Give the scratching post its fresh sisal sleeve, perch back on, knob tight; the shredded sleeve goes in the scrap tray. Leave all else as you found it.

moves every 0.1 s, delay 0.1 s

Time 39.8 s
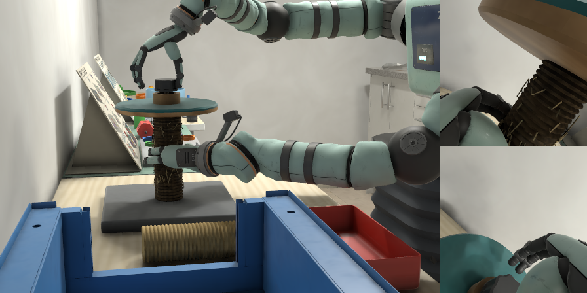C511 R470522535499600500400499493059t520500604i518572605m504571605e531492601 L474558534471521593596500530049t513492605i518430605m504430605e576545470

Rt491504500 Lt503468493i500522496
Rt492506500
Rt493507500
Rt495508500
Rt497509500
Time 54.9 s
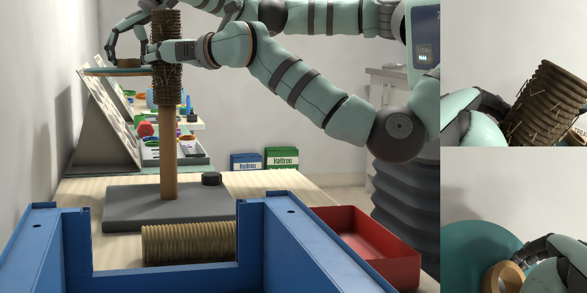C511 R449513579500600500401500484045t512510604i519567605m504568605e533488622 L474507534471521593595500530049t512492605i517430605m503430606e567536473

Rt503528494i498482496m500489497 L502479500
Rt503525495i498484497m501490498
Rt502524495 L502498499
Rt502524496i499485498m501491498
Rt502528495i499482497m501490498
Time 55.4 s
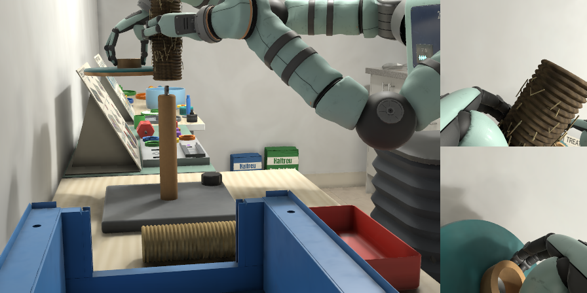C511 R449513579500600500401500484046t513509604i518567605m503568605e533488622 L474498534471521593596500530049t513492605i517430605m503430606e564531472

Rt503533491i499479495m500488497
R503497499t503536490i499477495m500487497 L502499499
Rt503537489i499476494m501486496
Rt503539488i499474493m501485496 L501499499
Ri499475493
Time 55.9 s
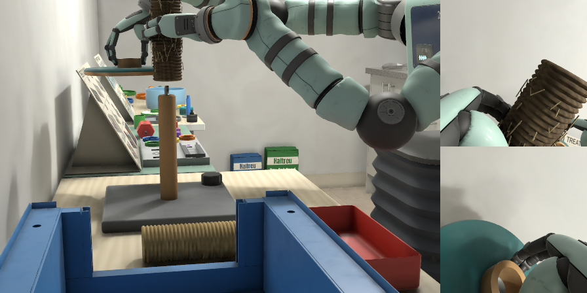C511 R449513579500600500401500484046t513509604i517567605m503568605e533488622 L474498534471521593596500530049t513492605i517430605m503430606e564532472

Rt503537489i499476494m501486497 L502498500
Rt503535490i500477495m501487497
Rt502532492i500480496m501488497 L508497495497500499500
Rt502530493i500481496m501489497 L518496485492501498500
Rt502529494 L528495476488501498500
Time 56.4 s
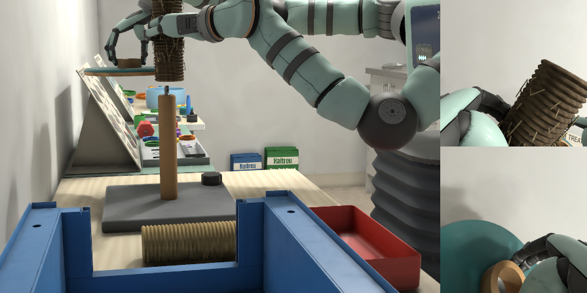C511 R449513579500600500401500484046t513509605i518567605m503568605e533488622 L476498533471524593596500529049t513492605i517430605m503430606e565532471

Rt502528494i499482497 L535495470485501497500t502468493i500522496
Rm501490498 L537499468483502496500
L536505470482502495500
Rt502531493i499481496m501489498 L533512472481502495500
Rt502532492i499479495m501488497 L531519474481502496500
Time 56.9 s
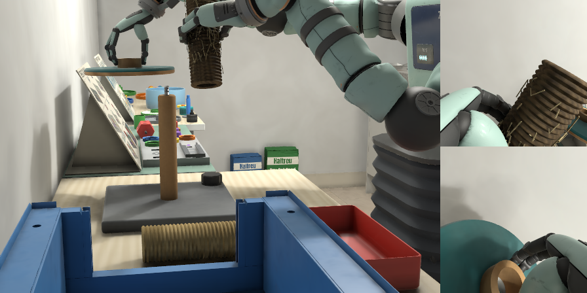C511 R450513579500600500401500484046t513509605i518568605m503568605e533488622 L494500517476552582596502527049t512492604i517430605m503430606e570528453

Rt502533492 L531524475482502496500
R502497500 L530527476482502495500
L529528476482502495500
Rt503532492 L529528476482502495500
L529529477482502495500
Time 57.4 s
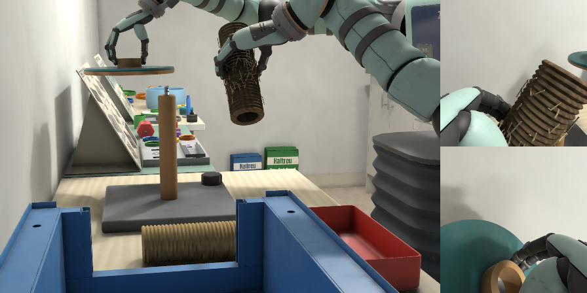C511 R450513579500600500401500484046t512509605i518567605m504568605e533488622 L510516503483578560597503524049t512492604i517430605m503430606e581525437

L529530477482502495500
L529529477482501496500e522499485
L529529477481501496500
L529530477481502495500
L529530477482502495500
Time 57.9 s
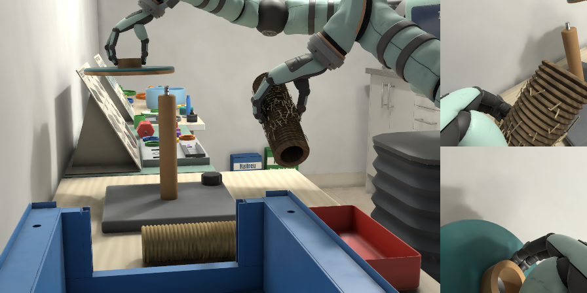C511 R450513579500600500401500484046t512509605i518567605m504568605e533488622 L524532490489594534598504520049t512492604i518430605m503430606e594524427

L529530477482501495500
L529530478482501495500
L529530478482502495500
L529530478482502496500
L526527480484501496500
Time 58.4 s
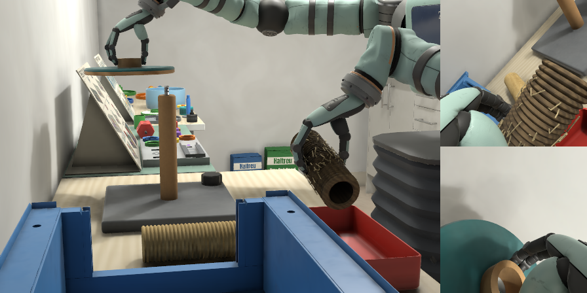C511 R450513579500600500401500484046t512509605i518567605m504568605e533488622 L541551475499600497599501516049t512492604i518430605m503430606e607522421

L522522484486501496500
L515515489490500498500
L506505496496500499500
L502499500
hold
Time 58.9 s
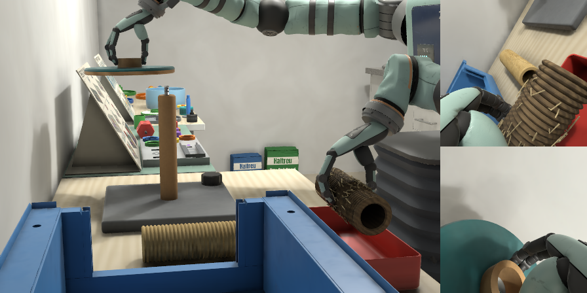C511 R450513579500600500401500484046t512509605i518567605m504568605e533488622 L549560468503598479599500515049t512492604i518430605m503430606e615523420

L501498501
hold
hold
L500498501
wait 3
L501509502
L501520502499499500500
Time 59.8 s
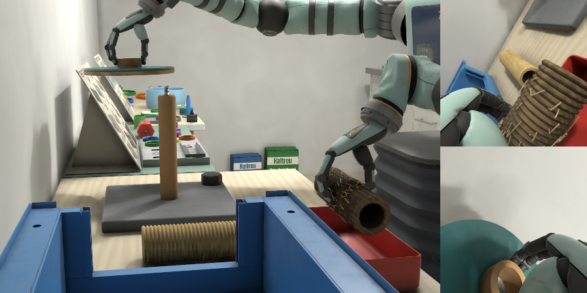C511 R450513579500600500401500484046t512509605i518567605m504568605e533488622 L549560468503598480599500515049t512492604i518430605m503430606e614523420

Rt504532492 L502527502t504468493
L502530502
L501524502499500500500
L501516501
L501508501
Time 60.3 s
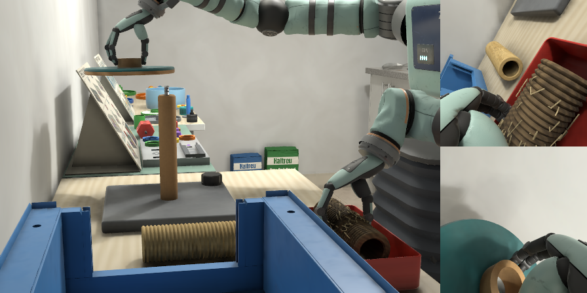C511 R450513579500600500401500484046t514509605i518567605m504568605e533488622 L549575469504598478599500516049t514492605i518430605m503430606e617531424

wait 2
L501498500
L501499500t501475496i500517497m500509498
Lt500492500i500506500m500503500
Lt500501500i500499500m500499500
Lt500501500
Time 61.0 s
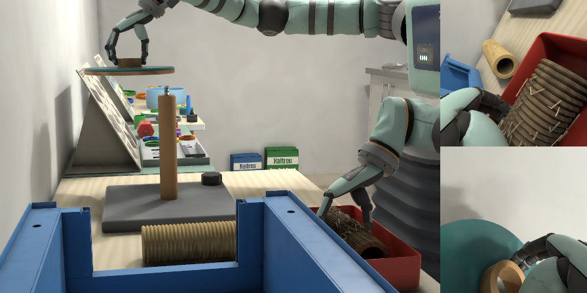C511 R450513579500600500401500484046t514509605i518567605m504568605e533488622 L549577469504597478599500516051t513494605i518430605m503430606e618532424

Lt500501500i500498500m500498500
Lt500501500i500498500m500498500
Lt500505500i500494500m500494500
Lt500506500i500492500m500493500
Lt500504500i500494500
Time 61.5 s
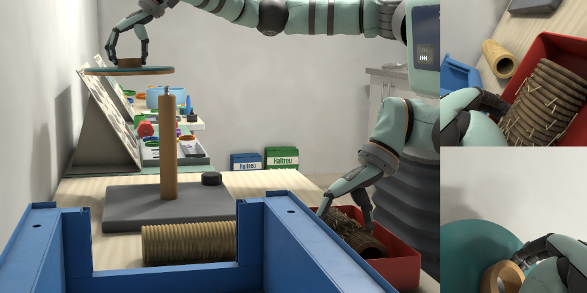C511 R450513579500600500401500484046t514509605i518567605m504568605e533488622 L549577469504597478599500516060t513498605i518424605m503425606e618532424

Lt500501500i500499500m500499500
L501495500i500502500
L501482500t499499500
L500467500500501500500t499499500m500500499
L493462501500506500500
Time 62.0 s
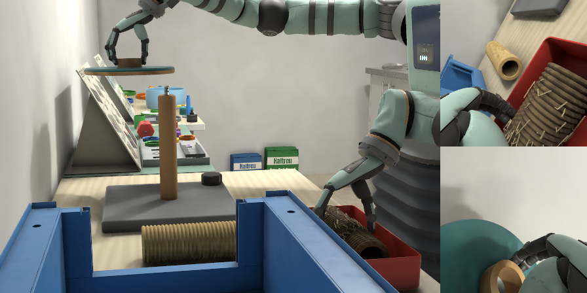C511 R450513579500600500401500484046t514509605i518567605m504568605e533488622 L549572469504598478599500516065t513500605i518422605m503422606e617531424

L486465502499512499500t500501500i500499500m500499500
L481475503499516499500t500501500m500499500
L478486502499518499500i500498500m500498500
Rt502533492 L477493502499519498500t500501500m500499500
L478495502499519498500t500501500i500498500m500499500
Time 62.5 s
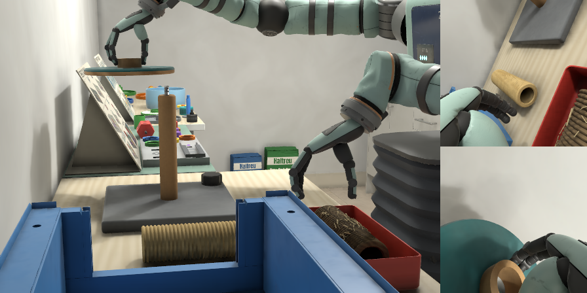C511 R450513579500600500401500484046t514509605i518567605m504568605e533488622 L540560470500597476600498493067t512500605i518421605m503421605e610522420

L478496502500519499500i500499500m500499500
L478496502500518499500t500501500i500499500m500498500
L478496503499518499500
L478496503499519499500t500502500i500499500
L478496502499519499500i500499500
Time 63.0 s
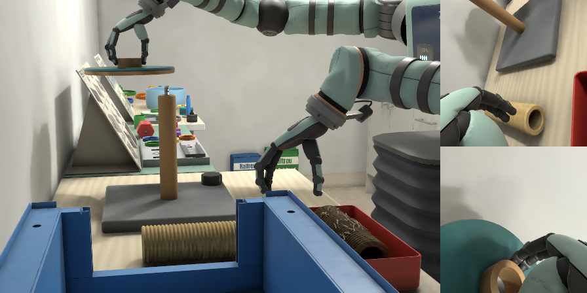C511 R450513579500600500401500484046t514509605i518567605m504568605e533488622 L526558471495597476589494455070t512502605i518419605m503419605e604518421

L478497502499519499500i500498500m500499500
L478497502499519499500i500499500
L478496502499519499500t500501500i500499500m500498500
L478496502499519499500
L478496502499519499500t500502500i500499500m500498500
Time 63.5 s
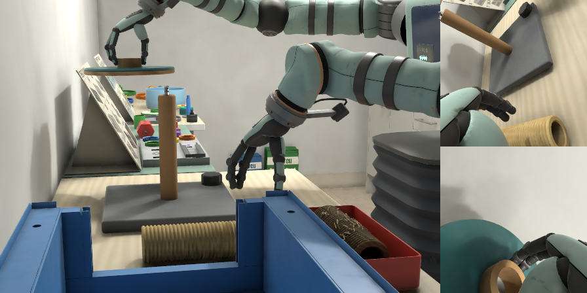C511 R450513579500600500401500484046t514509605i518567605m504568605e533488622 L513557472489597477567491426074t512504604i518417605m503417605e594517424

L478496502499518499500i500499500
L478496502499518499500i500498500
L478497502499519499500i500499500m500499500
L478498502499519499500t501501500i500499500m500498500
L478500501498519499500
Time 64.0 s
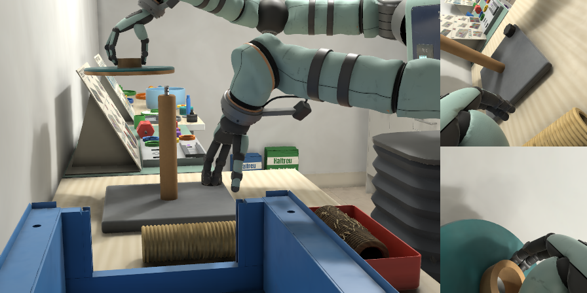C511 R450513579500600500401500484046t514509605i518567605m504568605e533488622 L499556473484597481537488408078t512506604i518415605m503416605e582516432

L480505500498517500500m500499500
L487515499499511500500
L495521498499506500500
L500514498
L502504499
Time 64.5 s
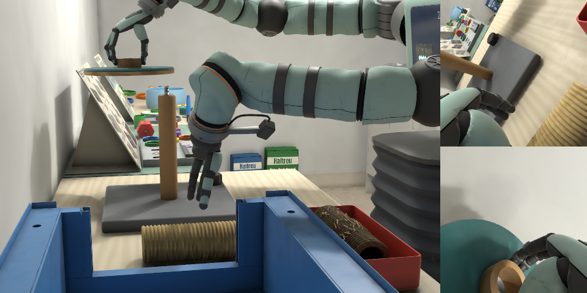C511 R449513579500600500401500484046t514509605i518567605m504568605e533488622 L491564473482597484514486402080t513507604i518415605m503414605e572517442

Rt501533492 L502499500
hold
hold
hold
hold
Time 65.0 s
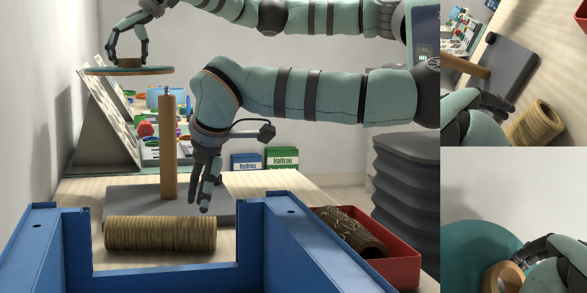C511 R450513579500600500401500484046t512509605i518567605m504568605e533488622 L491564472482597483515486402080t513507604i518415605m503414605e572518442

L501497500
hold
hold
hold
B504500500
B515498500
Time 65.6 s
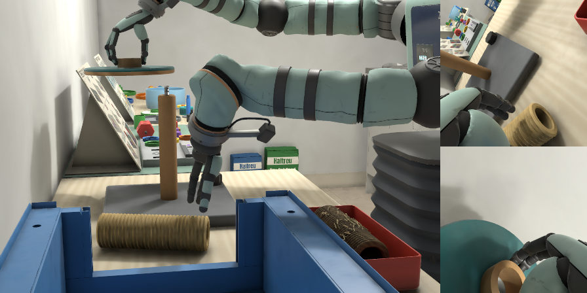C511 R450513579500600500401500484046t512509605i518567605m504568605e533488622 L491564472482597483515486402080t513507604i518415605m503414605e572518442

B528497500
B536496500
B535496500
Rt504532492 B527497500
B513499500
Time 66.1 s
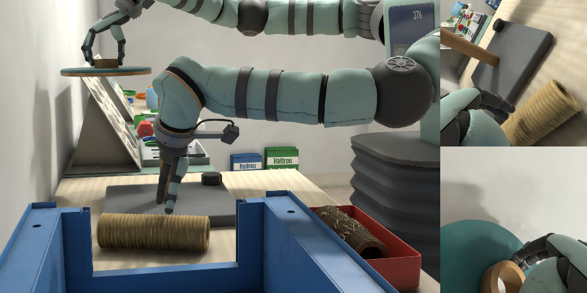C511 R434514578500600500401500484046t512509605i518567605m504568605e519488621 L476565472482597483515486402080t513507604i518415605m503414605e557518442

hold
hold
hold
hold
hold
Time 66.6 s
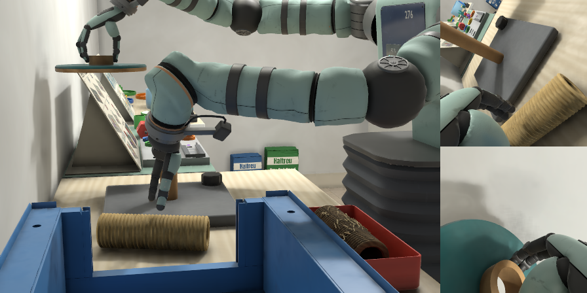C511 R434511578499600500401499484046t513509605i518567605m504568605e516488622 L476563471481597483515486402080t513507604i518415605m503414605e555518441

hold
hold
hold
hold
L501498506503505500500m500501500
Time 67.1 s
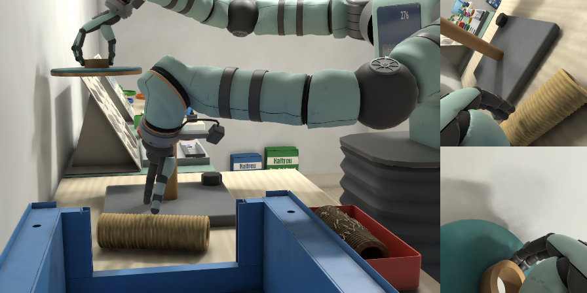C511 R432513578500600500401500484046t513509605i518567605m504568605e516488622 L474564472482597483515486402080t513507604i518415605m503414605e554518441

L498499512505510500500t500499500i500501500m501500500
L498500515507512500500t500495501i500503501m500502500
L499502517508513501500t500498500i500502500m500502500
L500511514506512501500t500494501i500504501
L501522510504509500500t500486501i500509501m500505500
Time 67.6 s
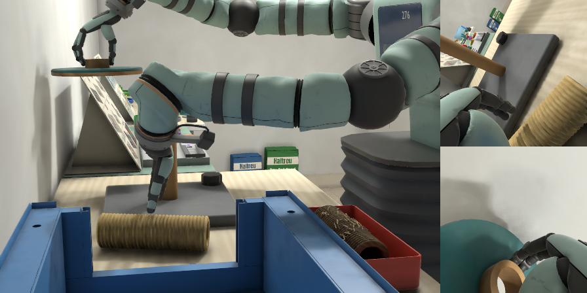C511 R432513578500600500401500484046t513509605i518567605m504568605e516488621 L473565478479598497498496400075t513504605i518417606m503416605e551519447

L501528505t499500500i500499500m500501500
L501526502501501500500t500492500i500504500m500504500
L502515500t500507499i500496499m500499500
Li500498499
Lt500507499m500499500
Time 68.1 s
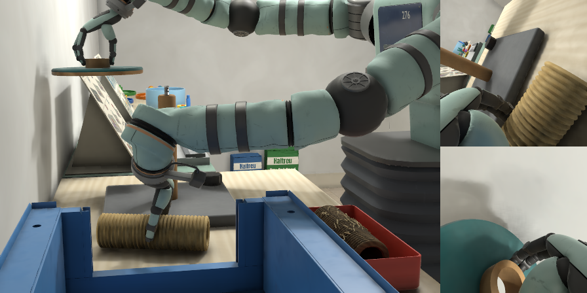C511 R432513578500600500401500484046t513509605i518567605m504568605e516488621 L472577481480598503489500401063t513496606i518422606m503420605e548523455

Lt500501499i500500499m500503500
Lt500493500i500507500m500509500
Lt500489500i500511500m500512500
Lt500489500i500512500m500512500
Lt500490500i500510500m500505500
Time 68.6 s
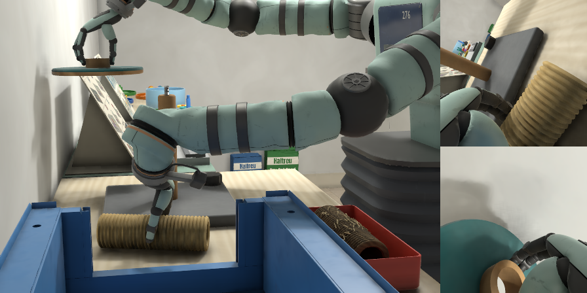C511 R432513578500600500401500484046t513509605i518567605m504568605e516488621 L473577481480598502489500401063t513498605i518423605m503424605e548523455

Lt500494500i500503500m500501500
Lt501476497i499513499m500507499
Rt502533492m501488497 Lt503459490i499524496m500513497
Lt504457486i499527494m500515496
Lt504456484i499531492m500519495
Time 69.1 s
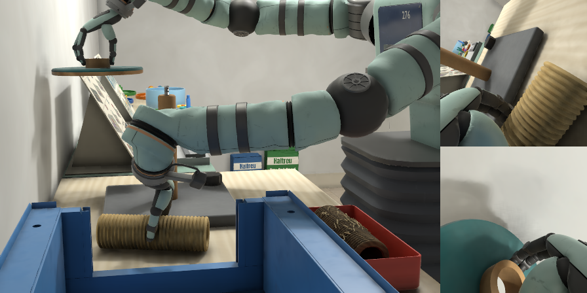C511 R432513578500600500401500484046t513509605i518567605m504568605e516488621 L472578481480598502489500401050t513492605i518429606m503429606e548523455

Lm501520495
hold
Lt503463488i501527494m501517496
L502495501t501471492i501522496m500513497
L502481500t500479496i500516498m500510498
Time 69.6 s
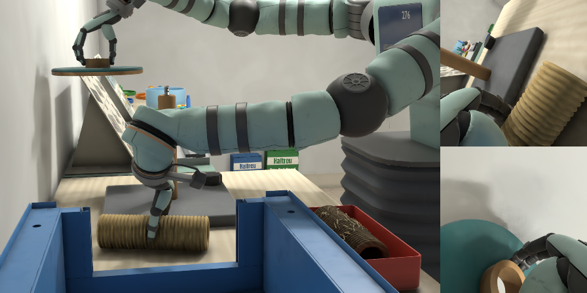C511 R432513578500600500401500484046t513509605i518567605m504568605e516488621 L472577481480598502489500401045t513489605i518431605m503431605e548523455

L501466500t500487498i499510499m500507499
L501454502503497498500t500492499i500507499m500505499
L501449504506494496500t499493499i500505499m500504499
L500455505509491493500t500487499i500508499m500506499
L498464506511489492500t501477496i500514498m500509498
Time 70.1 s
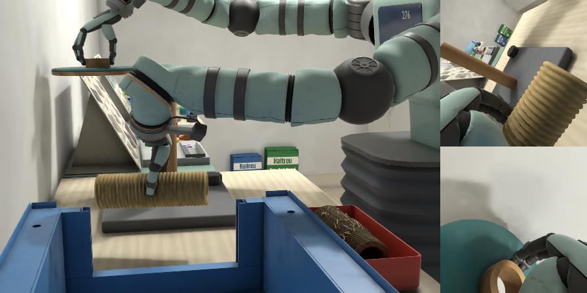C511 R432513578500600500401500484046t513509605i518567605m504568605e516488621 L472557482483598507496506400048t513492604i518431605m503431605e548517449

L498471507511489491500t503464490i499522496m500513497
L499474507511489491500t503459487i499526494m501515496
L499475507512488491500t503459486i499527493m501517496
L499475507512488491500t503462488i500526494
L499476506511489491500t503466491i500523496m500515497
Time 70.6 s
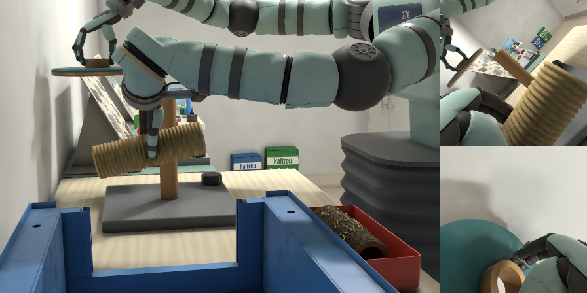C511 R432513578500600500401500484046t513509605i518567605m504568605e516488621 L471544486496597524518524405045t513490604i517432605m504431605e547513448

L499476507511489492500t502472494i499518497m500512498
L499476507512488492500t501478496i499514498m500510498e501496496
L500476507512488491500t501484498i499510499m500508499
L500476507512488491500t501488499i500507499m500507499
L500477507512488491500t501488499m500506499
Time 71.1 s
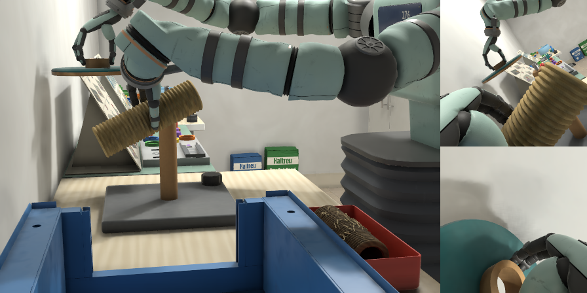C511 R432513578500600500401500484046t513509605i518567605m504568605e516488621 L470530491505588547546540421047t512491605i518432605m504432606e548511446

L500477506511489492500t501482498i500510499m500507499
L500477506511489492500t502473495i500515498m500510498
L499476507512488491500t503462489i499522495m500514496
L500476507512488491500t504461489i499523495
L500477507512489491500t503463489i499522495
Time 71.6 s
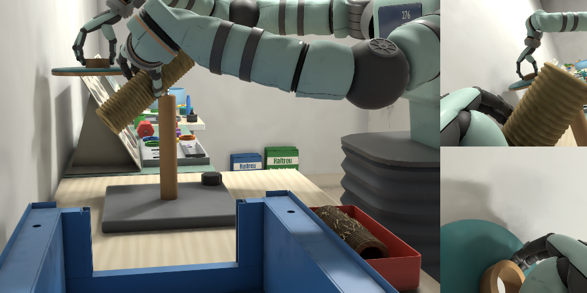C511 R432513578500600500401500484046t513509605i518567605m504568605e516488621 L468519495506576564567545440046t512491605i518433605m503432606e551511442

L500477508512489491500t503466492i500521496
L500477508511488492500t502470493i500518496m501512497
L500478508511488492500t502475496i500515498m501510498
L500479510512488491500t501481497i500511498m500508498
L499479512512488491500t501484498i500508499m500507499e502492494
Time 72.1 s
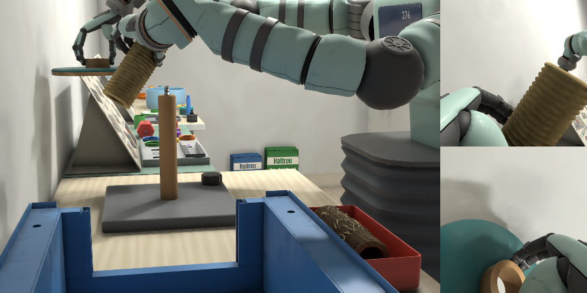C511 R432513578500600500401500484046t513509605i518567605m504568605e516488621 L467507499502560580585542467046t513491605i518433605m503432605e554511438

L499481514511489492500t501486498i500507499m500506499
L498483516511489492500t502482498i499509499m500507499
L497485519512488491500t502473495i499515498m500510498
L497487522511488491500t503466492i499520496m500513497
L496490524510489492500t503465491i500521496
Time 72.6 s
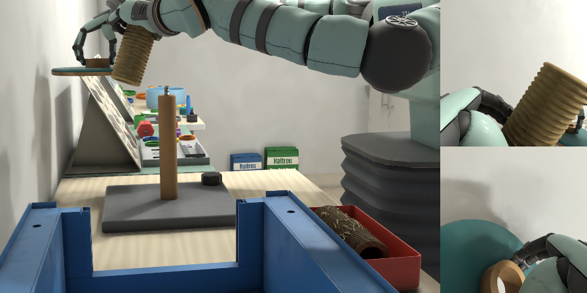C511 R432513578500600500401500484046t513509605i518567605m504568605e516488621 L465497509490540591596528499047t512492604i517432605m503432606e555505435

L495494525509490493500
L496496528509491493500t503468492i500519496e487481511
L497497531509492493500t503471494i500518497m501512497
L495499532509491493500t502475495i500515497m501510497
L493499529509491494500t502479497i500512499m501509498
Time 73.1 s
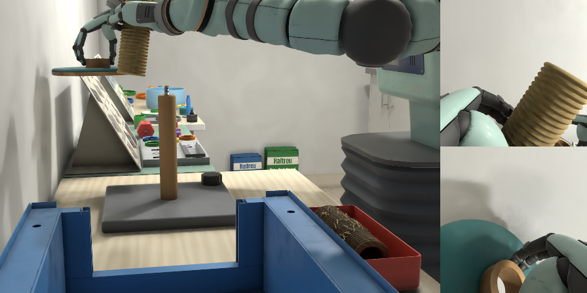C511 R432513578500600500401500484046t513509605i518567605m504568605e516488621 L461494524478526594597513519046t513491605i518433605m503432606e549497439

L494499526508491495500t501481497i499511498m500508498
L497499518505494496500t501482498i499510499
Lt502481497
Lt502476496i500514498m501509498
Lt503470493i500518497m501511497
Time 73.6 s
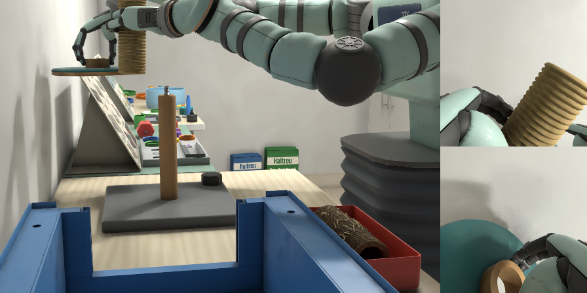C511 R432513578500600500401500484046t513509605i518567605m504568605e516488621 L458494534470519594596504529047t513492604i517432605m503432605e544511451

Lt503467492i500520496m501513497
hold
Rt504533492 Lt502469493i499519496 B497500500
Lt502471494i499518497m500512497 B487502500
Lt502473495i499516498m500511498 B472504500
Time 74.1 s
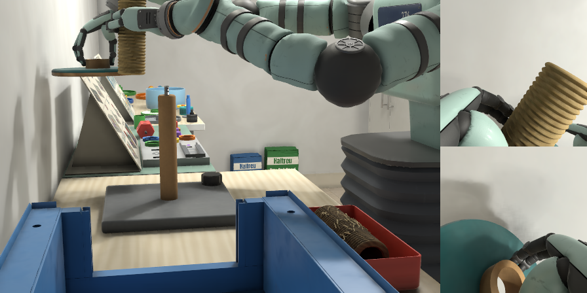C511 R432513578500600500401500484046t513509605i518567605m504568605e516488621 L458495534470519594596504529046t513491604i518433605m504432605e545511451

Lt502476496i500514498m500510498 B462505501
Lt502478496i500513498m500509498 B463505501
Lt502479497i500512498 B473504500
hold
Lt502478497i500513498
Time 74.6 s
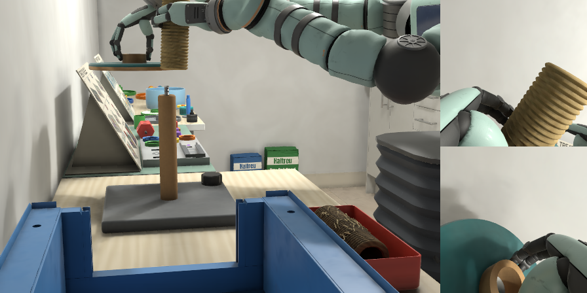C511 R453510578498600500401498484046t514509605i518567605m504568605e533488622 L480492534470518594595506529047t513491604i518432605m503432605e562511451

Rt502534491i498479495 Lt502474496i500514498m501510498
Lt502472494i500516497
Lt503469493i499518497m501512497
Lt503469493m500512497
hold
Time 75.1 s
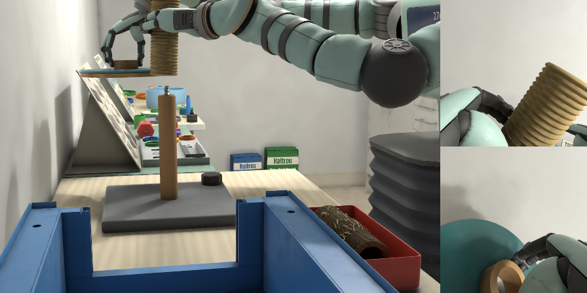C511 R448513578500600500401500484046t514509605i517567605m504568605e533488622 L475495534470519594595504529046t513491605i518433605m504432605e562511451

Lt503471494
Lt503472494i500517497m500511497
Rt501534491 Lt502474495i500516497
L501500500t502475496i500515498m501510498
L501506499502500500500t502476496i500514498
